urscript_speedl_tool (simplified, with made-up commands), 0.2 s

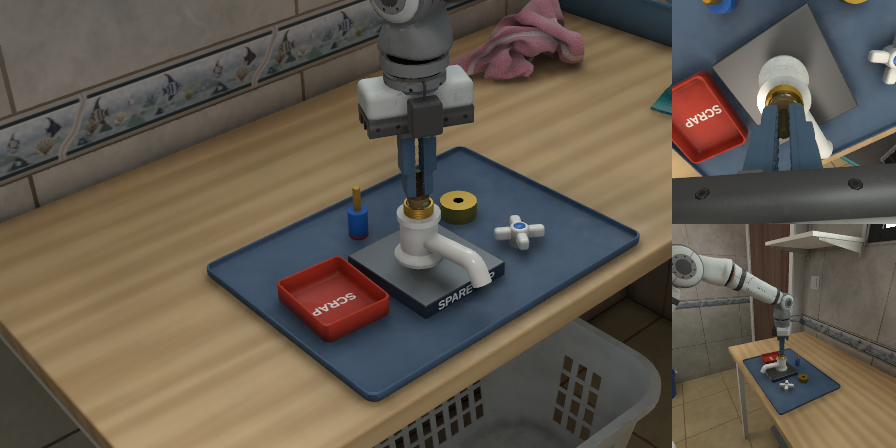R 55 582 974, 1 100 0, 98 -1 22, 8. Camera 698, -3 54 84, 100 6 0

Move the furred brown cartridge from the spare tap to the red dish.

speedl(in_tool([0.001, -0.001, -0.082, 0.00, 0.00, 0.00]), a=5)
rq_move(255)
